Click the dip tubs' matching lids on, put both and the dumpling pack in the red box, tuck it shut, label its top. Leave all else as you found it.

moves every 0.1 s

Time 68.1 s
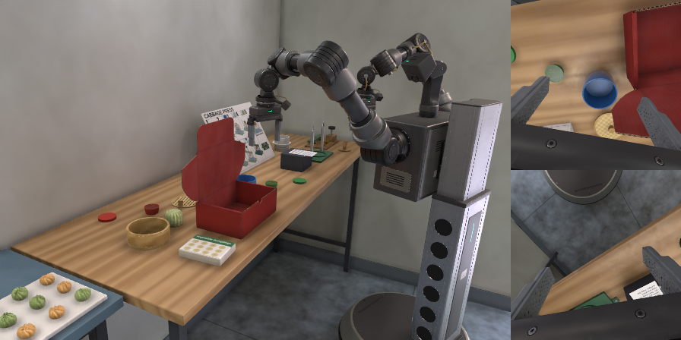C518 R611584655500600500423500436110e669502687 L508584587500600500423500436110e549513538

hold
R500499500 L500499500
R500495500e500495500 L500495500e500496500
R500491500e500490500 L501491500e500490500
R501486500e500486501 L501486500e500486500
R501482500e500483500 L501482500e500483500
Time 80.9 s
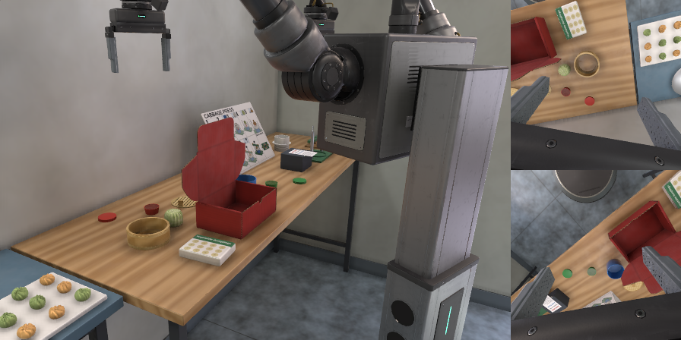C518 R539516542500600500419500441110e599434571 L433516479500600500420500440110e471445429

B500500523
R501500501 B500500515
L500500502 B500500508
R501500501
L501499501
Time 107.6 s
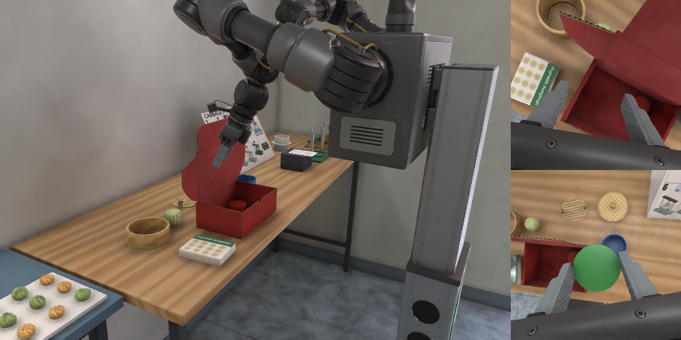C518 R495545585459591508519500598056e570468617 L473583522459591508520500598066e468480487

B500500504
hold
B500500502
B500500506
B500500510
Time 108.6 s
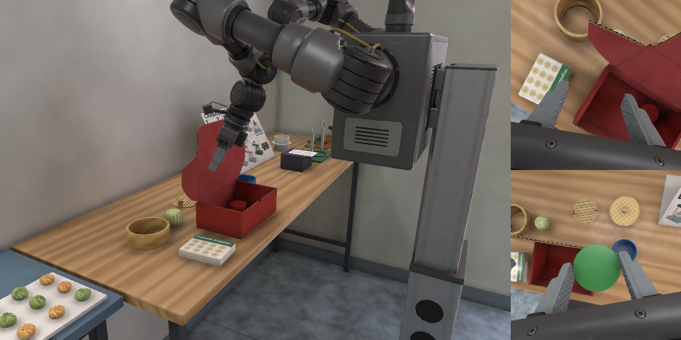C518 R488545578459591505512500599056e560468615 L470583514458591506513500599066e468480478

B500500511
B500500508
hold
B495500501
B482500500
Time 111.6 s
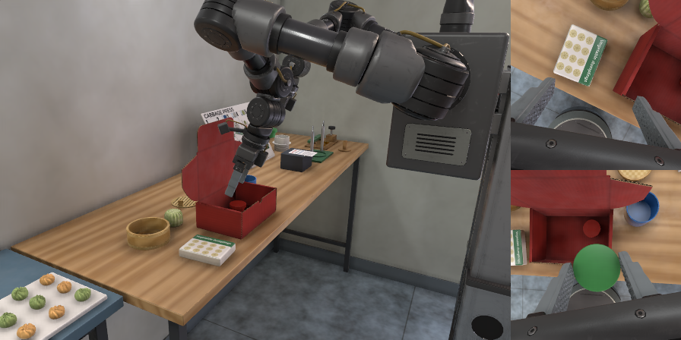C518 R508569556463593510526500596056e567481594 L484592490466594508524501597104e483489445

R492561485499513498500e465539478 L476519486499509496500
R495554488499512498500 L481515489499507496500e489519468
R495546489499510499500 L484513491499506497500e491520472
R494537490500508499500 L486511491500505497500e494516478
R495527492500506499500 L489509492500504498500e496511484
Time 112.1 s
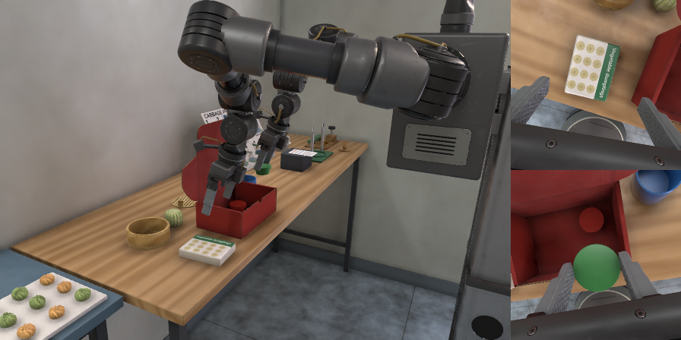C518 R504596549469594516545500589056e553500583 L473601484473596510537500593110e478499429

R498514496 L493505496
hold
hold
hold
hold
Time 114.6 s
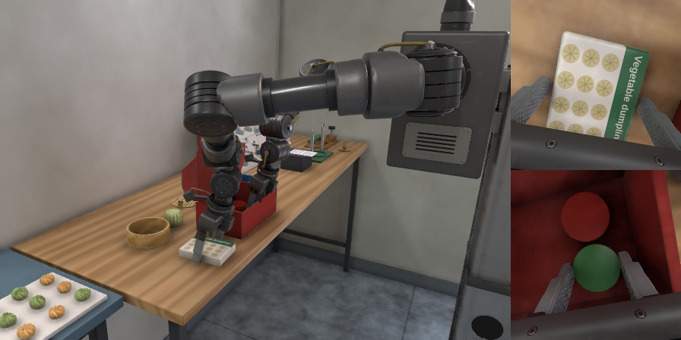C518 R498630551470594516547500588056e549526578 L467634486475596511539500592110e478527432

R500500501500500500500 L500500500500500500460
L500500500500500500460
L500500500500500500490
L500500500500500500490
L500500500500500500490
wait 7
R501500500 L500500501
hold
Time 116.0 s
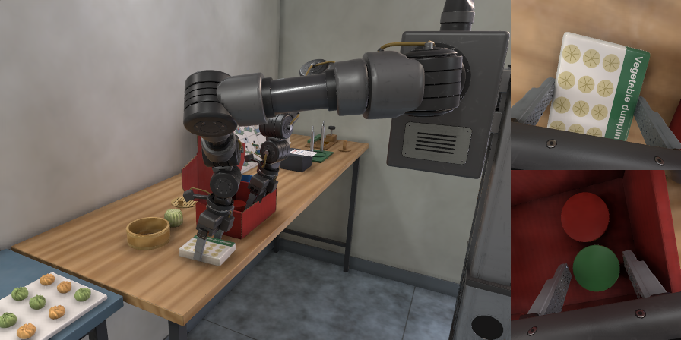C518 R498630551470594516547500588066e549526578 L467634486475596511539500592094e478527432

hold
R504474498 L501481501
R508449496e501460509 L502462504
R511436496e503450509 L505453513500501500500
R515438499500499500494e507452510 L510456521500502500500
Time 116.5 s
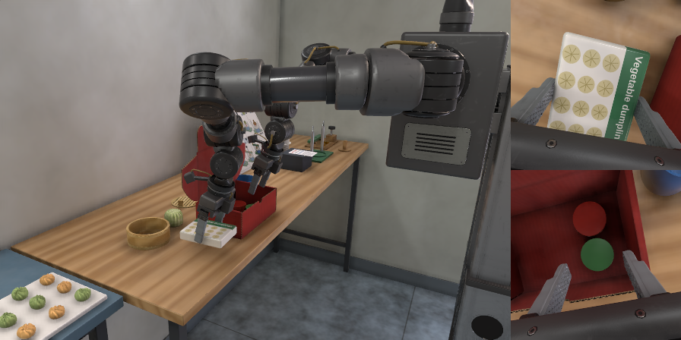C518 R502610550469594516546500589066e550514581 L468620489475596511540499592094e477519432

R522446512499496499500 L512459529
R530457527499494497500 L511464532499502500500e506475527
R535463537499492497500 L512468536e509476533
R537467540499491497500 L514473538500502501500e511481535
R539468540499490497500 L516481541500502501500
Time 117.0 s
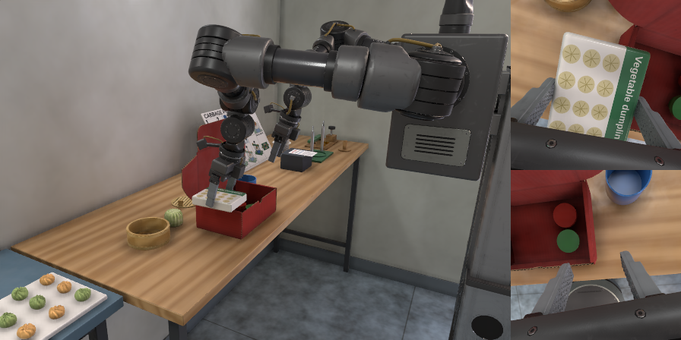C518 R518589565471595511535500594060e566495598 L475603507475596512543500590094e480506446

R539466539499490497500 L517487543500503500500
R538468538499490497500 L517495541
R537469538499491498500 L515498539501502500500
R533473533499492498500e553486522 L512500533
R528476528500493498500e546487516 L510499527501501501500
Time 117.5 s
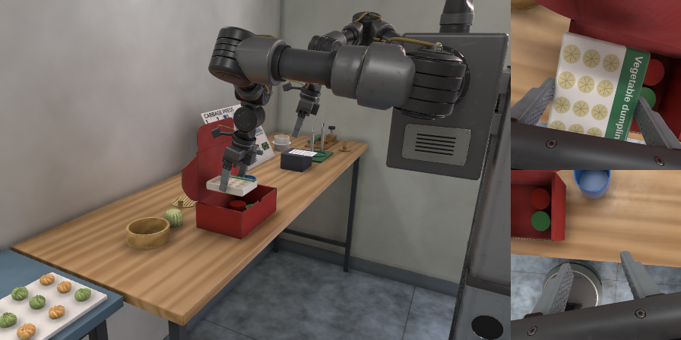C518 R536574584473596505519500598060e596486616 L482601528476596513546500589094e488507464

R521481521500494498500e535491510 L508499521500501501500
R516486516500496498500 L506499515
R509492509 L503500509
hold
hold
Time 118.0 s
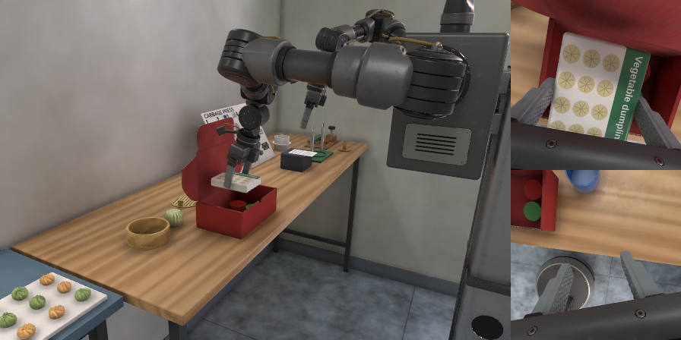C518 R541569590475597503514500599060e607483620 L484601533475596513547500588094e492507471

R499500499
hold
hold
L498514501500501500500
L495530501501502500500
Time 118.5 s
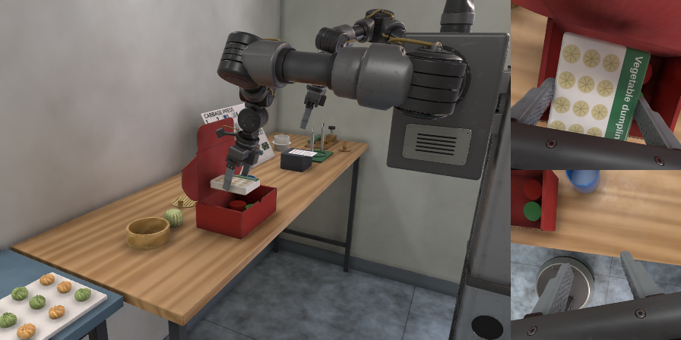C518 R542569590475597504515500599060e607483620 L484605534476596513548500588094e492509471

L494540501
L494539502
L495538502500500500500
L496535502
L497529502
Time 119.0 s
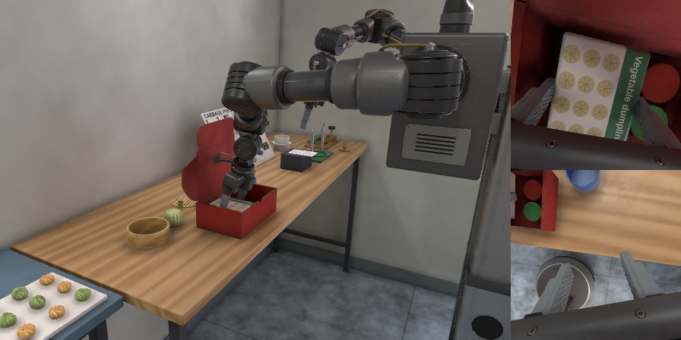C518 R541569590475597504515500599060e607483620 L481624534476596513548500588094e494524473

L498523502
L498518501
L499514500500500500510e505507505
L499507500500500500507e503503503
hold
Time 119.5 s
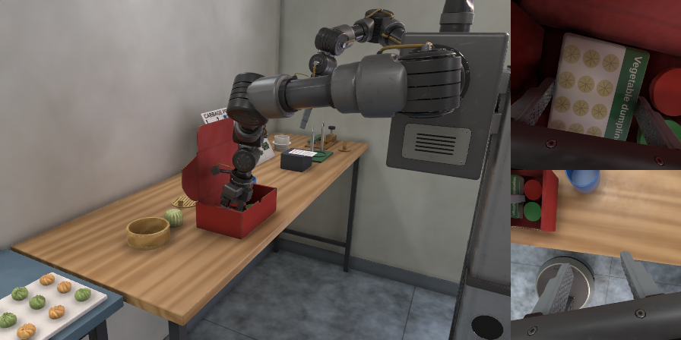C518 R541569590475597504514500599060e607483620 L480633535476596513548500588101e496530476

hold
L500500500
hold
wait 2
R487500499500491500471 L504475498
R475500499501483499500 L506450496
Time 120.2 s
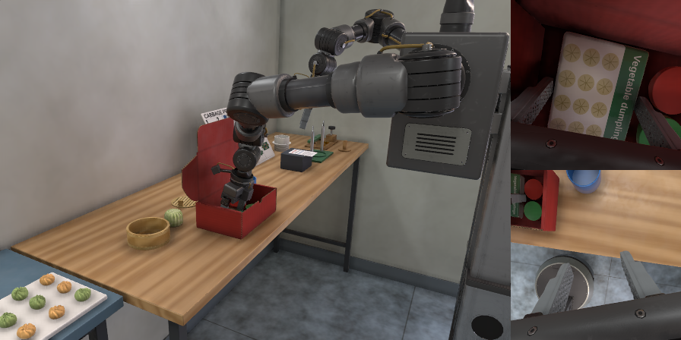C518 R540569590475597503510500599060e606483619 L480630535476596513548500588101e495528475

R468501498501480499500 L506438495
R468501497501480499500 L506441492500503499460
R468501498501479499500 L502444484499512499460e486451476
R469501499501479499500 L498449476498521499460e484454467
R469501499501479499500 L495453469498528499460e482458456
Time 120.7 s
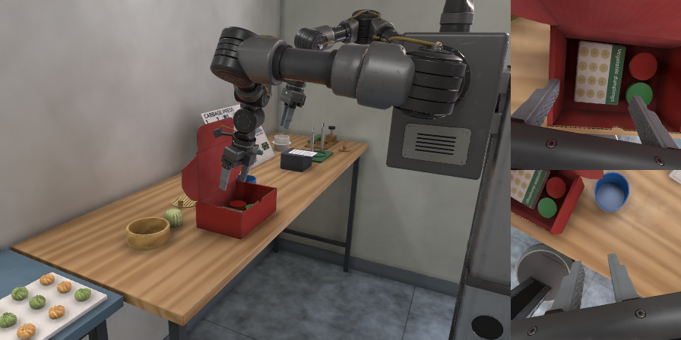C518 R523570589478597495473499596031e593484615 L482600529478596517561500579079e488504464

R469500498501480499500 L492457465498531498460e484462451
R469500498501480499500 L491459464498533498466
R470500498501479499500 L492460464498533498500
R470501499501479499500 L492460465497533498500
R470501499501480499500 L489462469497533499500
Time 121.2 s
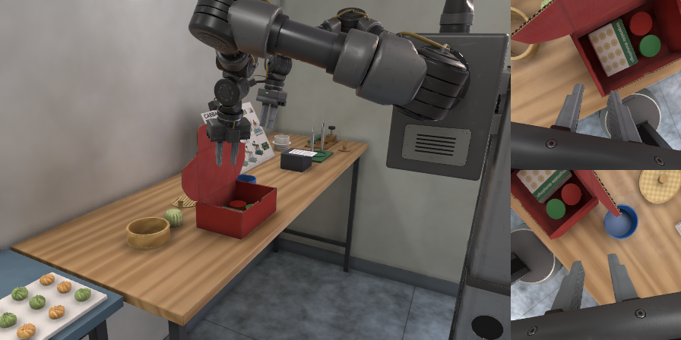C518 R508570588483598489442499581031e578484605 L478581512490597522592501538030e483487439

R472501499501481499500 L478473484497533499500
R475501500501483500500 L465486501498533499500
R478501501501486500500 L457495513498532500500
R481502502500488499500 L456499517498529500500
R485501501500490499500 L462500517498525501500
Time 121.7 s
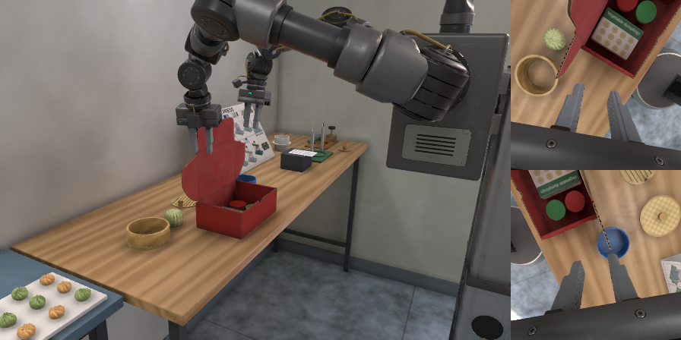C518 R494571588489598485419500558031e564486593 L461571510505598519597500476030e485483443

R488500500501491500500 L470499513499520501500
R490499499501493500500 L478499508499516501500e507513530
R492499498501494500500 L484499505499512501500e505515524
R495500499 L491500503500506501500
R498501500500499500500
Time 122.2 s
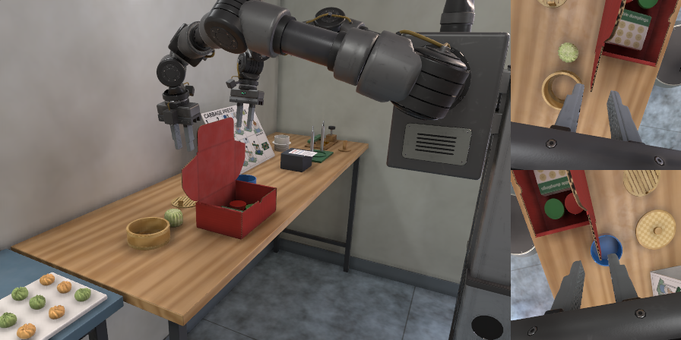C518 R489571587491598485412499548031e558487586 L449571514508598516588500452030e488489457

hold
hold
L500499500
hold
hold
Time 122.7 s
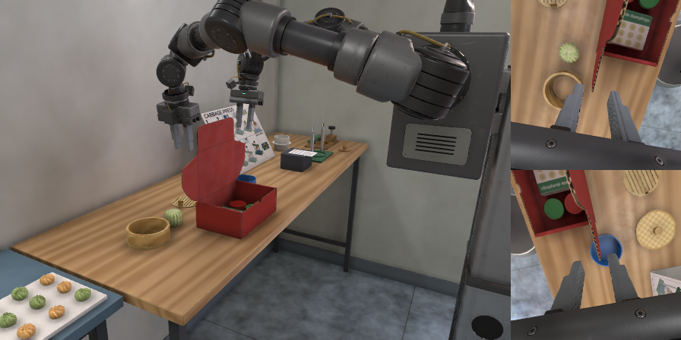C518 R489571588491598485412500548031e558487586 L449571515508598516588501452030e488489457

R498513498500499500497 L500514502499500499497
R496526496 L501526504499500499497
R495531496500500499500 L502531505
R495527497 L500527504
R497523496 L501523503
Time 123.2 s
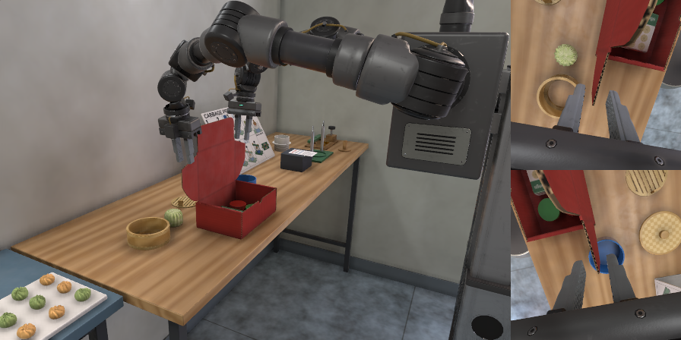C518 R487582586492599485412501548028e555495585 L450582517509598515588499452027e487496460

R499518496 L502518502
R500510498 L502510501
R500503499 L501504500
L500500500
R500500500500500500497 L500500500500500500497
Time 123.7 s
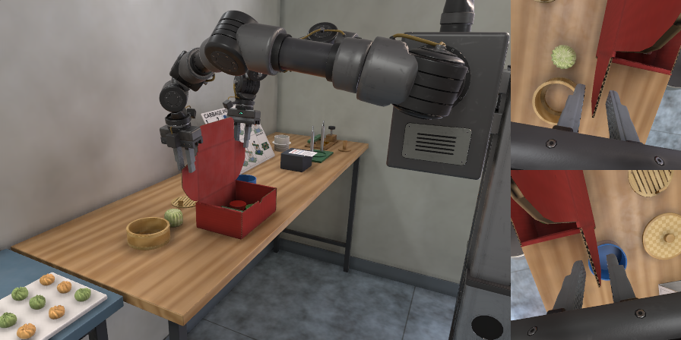C518 R487587585492599485412500548028e554498584 L450587517509599515588499452027e487500461

R500500500500500500497 L500499500500500500497
L500499500500500500497
R501500500500500500497 L500499500500500500497
L500500500500500500497
R500499500500500500497 L501500500500500500497
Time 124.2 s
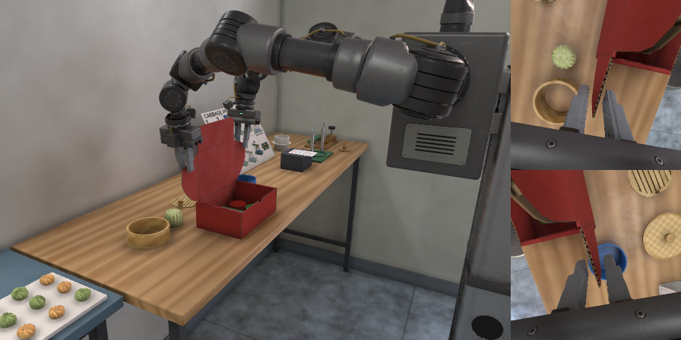C518 R487587585492599485412500548022e554498585 L450587517509598515588499452019e487500461

L501500500500500500497
R500499500500500500497 L500500499500500500497
L500500499500500500497
R500500500500500500497 L500500500500500500497
L500499500500500500497
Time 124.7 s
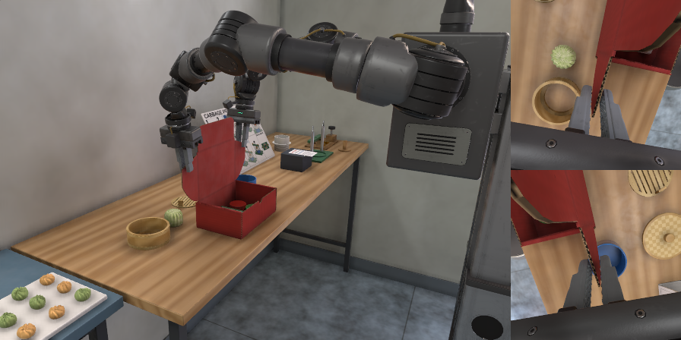C518 R487587585492599485412500548013e554498584 L450587517509598515588499452012e487500461

R500500499500499500497 L500500500500500500497
L500500500500500500497
R501500500500500500497
R501500500 L500499500500500500497
R500500500500500500497
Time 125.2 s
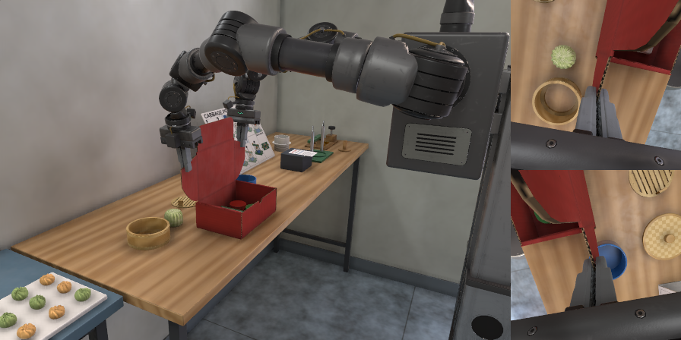C518 R487587585492599485412500547003e554498584 L450587517509598515588499452002e487500461

hold
hold
R500500500500500500506
L500500500500500500506
hold
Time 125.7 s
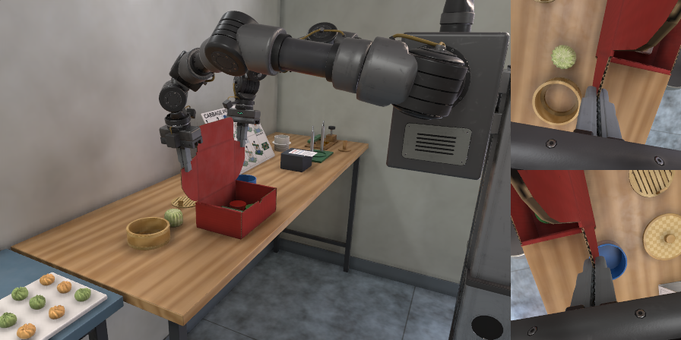C518 R487587585493599485412501547002e554498584 L450587517509598515588499452002e487500461

hold
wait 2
R504500497500511501500e507502511 L505499498500489500500
R507500495500521501500 L509499497500479501500
R508500493499525501500 L511499497500475501500
R508500492499526500500 L511499497501475500500
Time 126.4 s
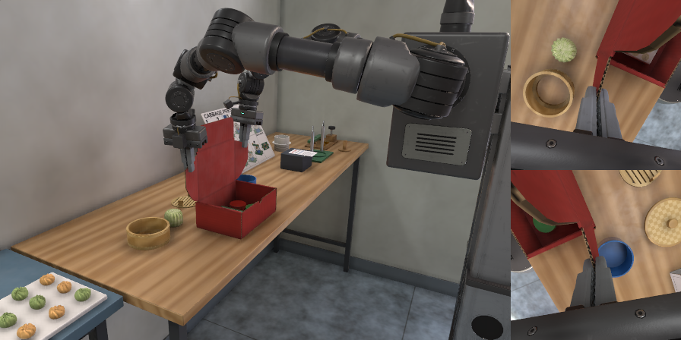C518 R489587584488599488425500567002e558499590 L453587516504599516597500474002e485499455

R506500492499526500500 L511499499501475499500
R505500491499526500500 L511499500501474499500
R505500490499525500500 L511499501501474499500
R505500490499525500500 L511499502501475500500
R504500489499525500500 L511499503500475500500
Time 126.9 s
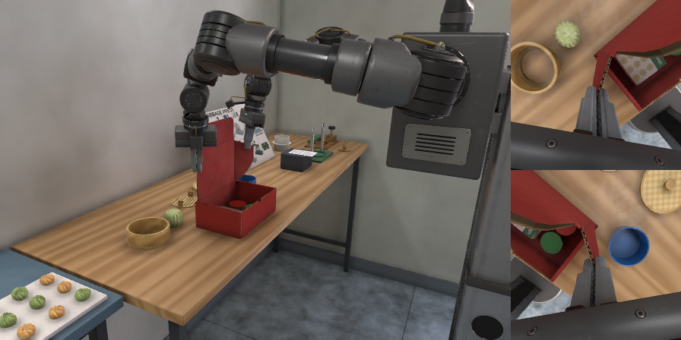C518 R492587580484598493459500591002e561500595 L458587516497599517599500516002e482500449

R503500489500525500500 L511500504500475499500
R502500489500525500500 L511500504500475499500
R500500488499525500500 L510500505500474500500
R500500488499525500500 L510500506500475500500
R500500488500525501500 L510500506501475500500
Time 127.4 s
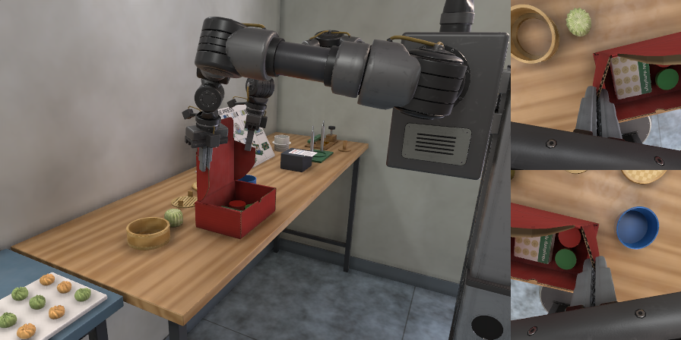C518 R493587574483598502509500600002e560502594 L463587518489598513578501562002e483502452

R500501488500525503500 L511501506502475501500e503501508
R500502487501525504500 L511501506503475503500e504496508
R502503487501524506500 L512502506504476504500e504496508
R504504487502522508500e497499496 L513504504505478506500
R510509488506514513500e501495500 L516508498508486512500
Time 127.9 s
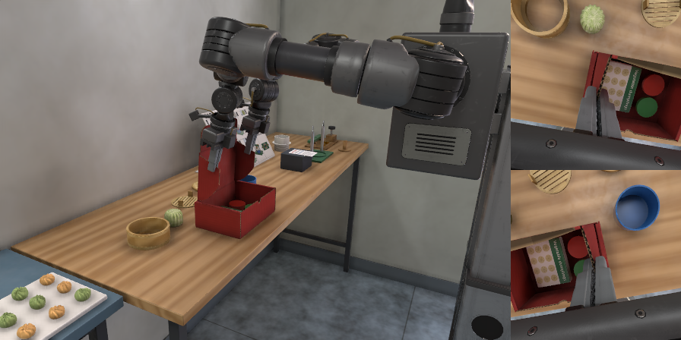C518 R494588568477596513551501586002e557504591 L469588521477596512544500590002e484502456

R516514488510506519500 L518513492511495518500
R520518489512500521500 L519517488511501521500
R520521491513497520500 L518520488510504522500
R519525493513496519500 L517523490510504521500e506519518
R517528493512497518500e480526475 L516526491509503520500e514520534
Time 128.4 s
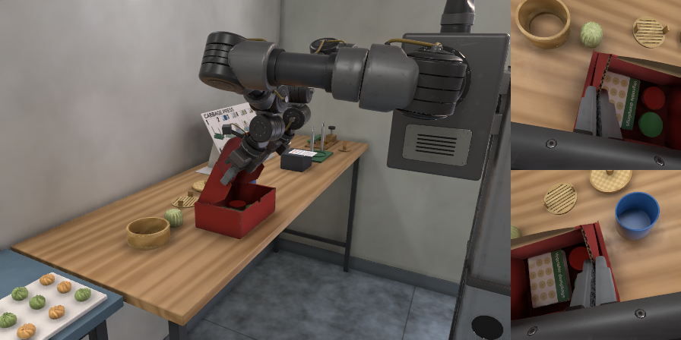C518 R503597563444576532551502586003e556511590 L478597516443577529544498590002e484510457

R515531493510498515506e475525465 L513529492508502516506e520523541
R513533494508498511500e475528458 L512530493506502513500e525526541
R508530496505499507500e481525463 L508527496504501509500e522527532
R505526497503500504517e489523474 L505523498503500505517e515525521
R503516498 L503514499501500502500e506516507
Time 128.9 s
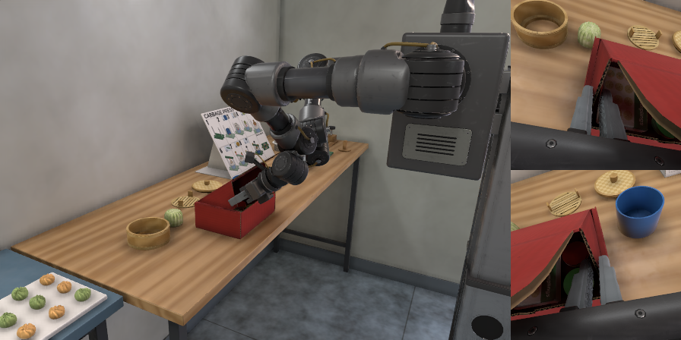C518 R508611560429559538549502587017e546523573 L483611513429559539546498589017e494523474

R501506500501500500500 Le502507501
hold
hold
L500500500
hold
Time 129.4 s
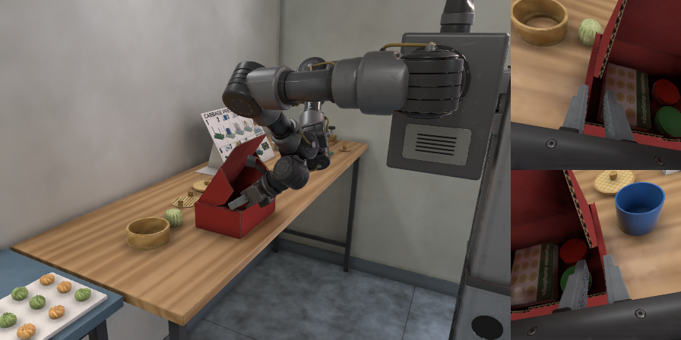C518 R508612560429558539549502587020e546525572 L483612513429559538546498589020e495525475

R500500500
hold
hold
L518485491502501496512e521471526
L531471482504500492500e535446543
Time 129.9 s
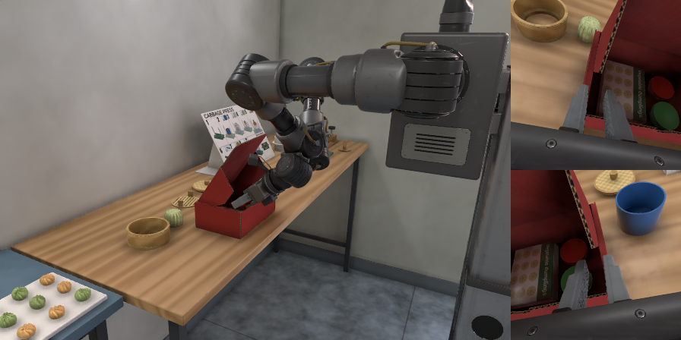C518 R508612559429559539549501587020e546525572 L488609511432561541547494588024e497521479

L525470482505499486500e507442506
L515479487507499479500e461455446
R505495493500499499540e491491484 L508484490509500475500e439472402
R512481483500496497540e478462451 L504480491510501474500
R521471478500494496540e478450436 L506478492511501474500
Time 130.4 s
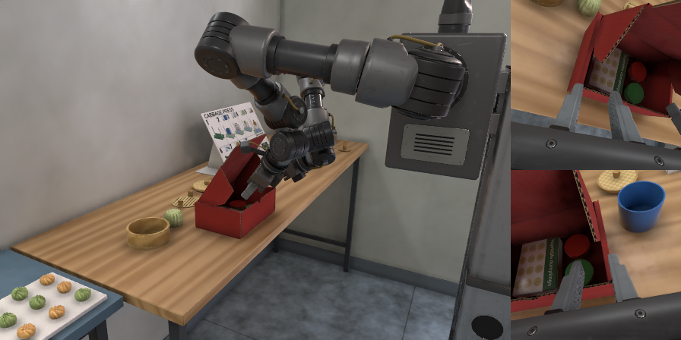C518 R511610557428560536546502589031e542519564 L494599506454575548539469587032e484501453

R521468483501490493540e494448475 L510477494511501476500
R513472488500486490538e513452530 L511478497510501478500
R505476491499483488500 L510481501509501479500
R499475490499480487500 L507481501510501478500
R498472483498477486500e547473575 L506480496510501476500
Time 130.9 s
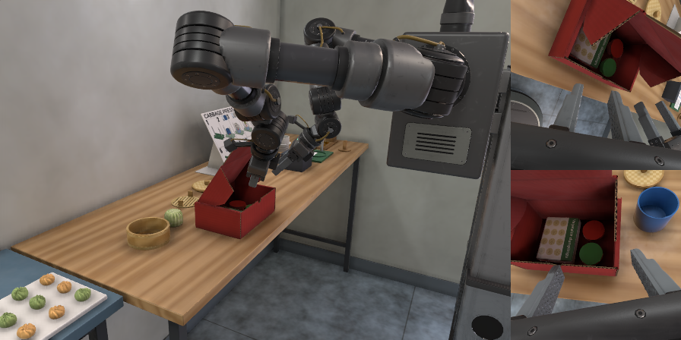C518 R517595550433572519522495597083e549495575 L498588504484577562522442578032e477503414

R499467478498474485500e549480566 L505478492511501473500
R501462477498472483500e543477546 L502479493513501471500
R502459478499470482500 L495482498514501469500
R502459480501469482500 L485488503514501468500
R501461482504469482500 L477493506513501467500
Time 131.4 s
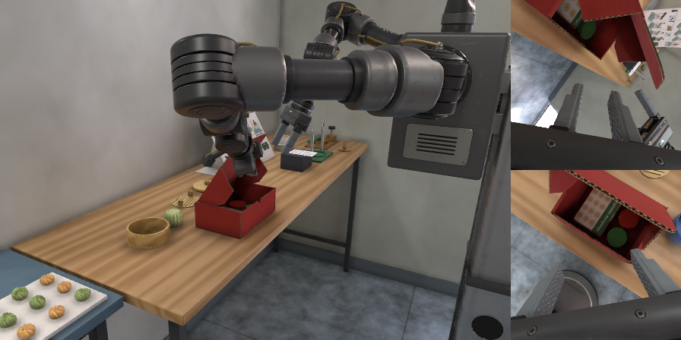C518 R518575539459591490467496594083e567481594 L496579502525556579482423561032e481512391

R498463483507469483500 L474494506513500467500
R492468485510469484500 L474494505514500468500
R482480490512471486500 L475494504513500470500
R473491494512473489500e475487452 L477494503512500472500
R471498498510477491500e476492453 L479495503510500475500
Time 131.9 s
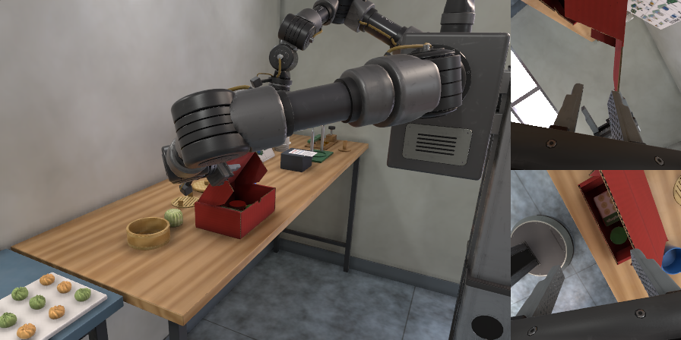C518 R509564533488599495423494564083e562468577 L483576504546517587442432544032e482530391

R475500500509482493500e480497459 L483497503508500480500
R481499501507486495500 L488497504507500485500
R488499500505490497500 L493498503505500490500
R495499500 L497498501
R499500500
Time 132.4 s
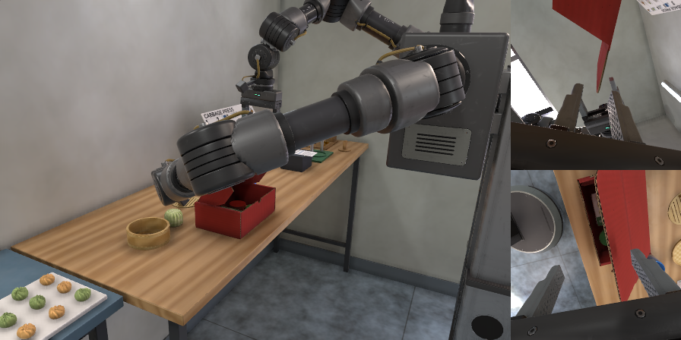C518 R502563533495600502412495548083e555468562 L478575505548500588430441539032e483542394

R500500501500500500500
hold
hold
L503500508500499499500
L507498519499499497500
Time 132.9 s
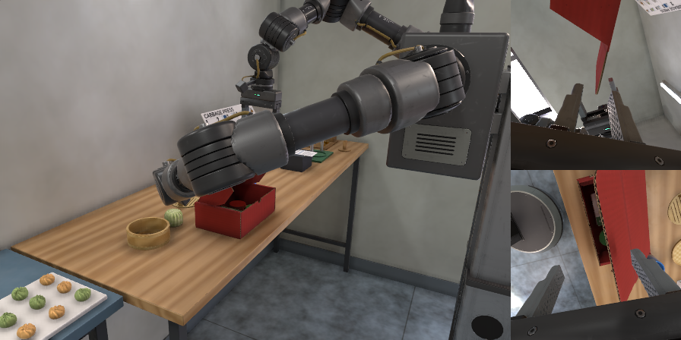C518 R502564533496600502412495548083e555468562 L478575506548500588429441538032e483542395

L510498525499499497500
L510498525
L510499521
L509499516e497499512
L506500510
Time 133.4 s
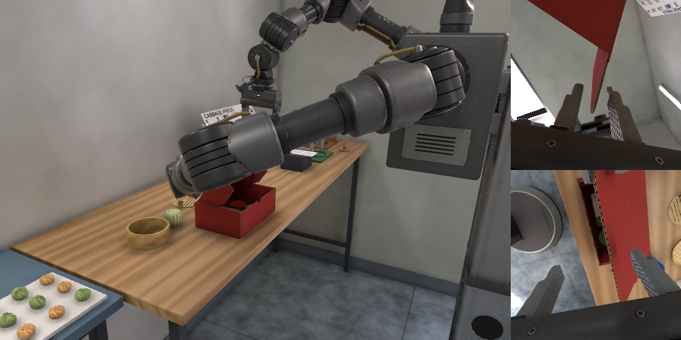C518 R502564533496600502412495548083e555468562 L483574518547500588427443538032e482544402

hold
hold
L500500500500499500468
hold
hold
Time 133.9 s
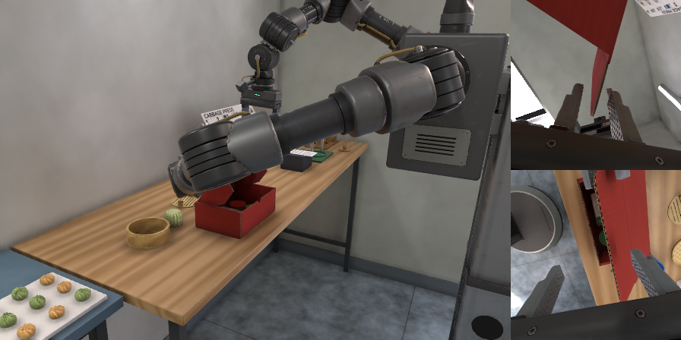C518 R502564533496600502412495548083e555468562 L484574519546500589427443538025e482544403

hold
hold
hold
hold
hold
R500503502500499500500 L505503497504501508500
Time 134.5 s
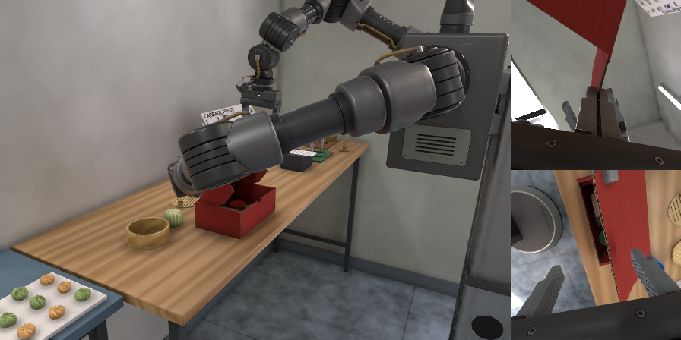C518 R502564533495600502412495548083e555468562 L484574519546500589428442538002e482544403

R500506503 L509507494509501516500
R500510502501499501500 L513512492513501524500
R500514501501499502500 L514516491516500530500
R500519500501500502500 L514520491519500534500
R501523499501500502500 L513523492520500537500
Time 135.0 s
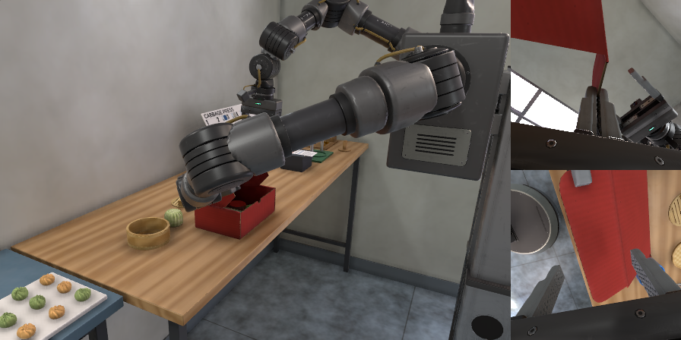C518 R502571534493600504412492547083e553472563 L490582515547500588466407518002e483545401

R501526499501500502500 L511524494521500538500e500503507
R500528500501500503500 L509524496521500538500e500505510
R498531501502500503500 L506524497521500538500
R498532502502500503500 L504525498521500538500
R496531502502500503500 L501524500520500537500
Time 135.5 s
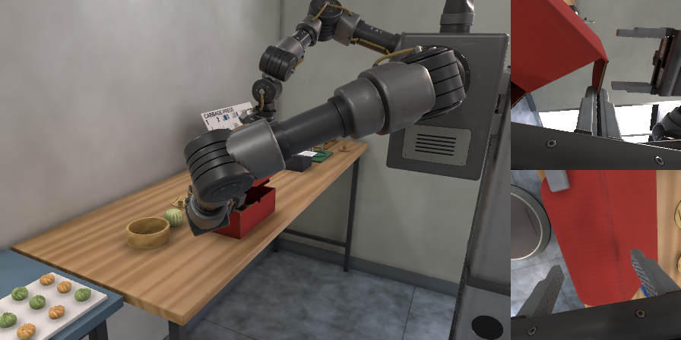C518 R501587534489599506412487546083e549481563 L494595513547500588533408482002e483549405

R495530503502500504500 L499523501519500536500
R494527504502500504500 L498520502518500534500
R493523504502500504500 L496517503517500531500
R492519504501500503500e495522504 L496514503514500526500
R492515504501500503500 L497511502512500521500
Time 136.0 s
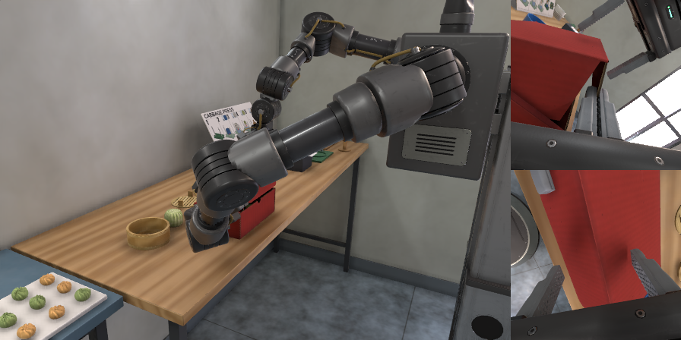C518 R497600536483598509413480546083e545492563 L492604514547500588575447460002e485555412

R492511505 L499505501507500513500
R493507505 L502501500502500505511
R496503503 L503498499
L502498497
L498499491
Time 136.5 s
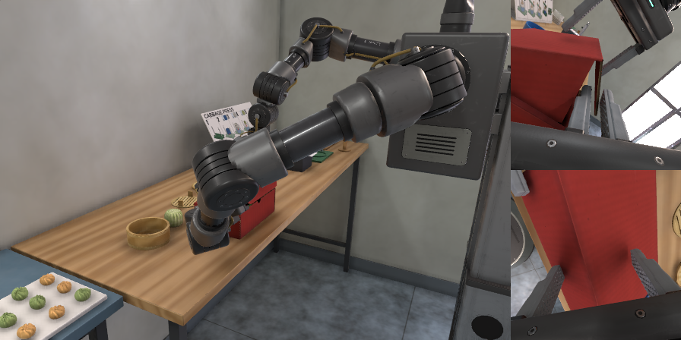C518 R495602538482598510413479546084e544496563 L493605513547500588578454459013e485555413

L492500484
L487500477
R498501501501500501500 L485501477499501502540
L486503490493503510540
L488506505486506519540e481454513
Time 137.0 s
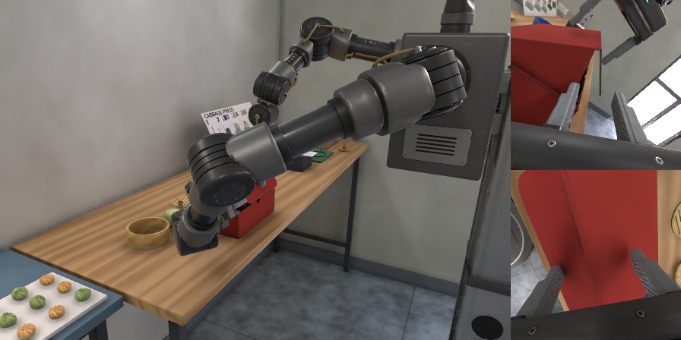C518 R495602537481598510414479545084e544496563 L486605505549510587581459459048e484551408

R500501501 L488507512482507524540e480443519
L487508512480507526540e484444521
L486507510480507526534e489450522
L486507508481508526500e493457526
L486507507482507525500e496463528
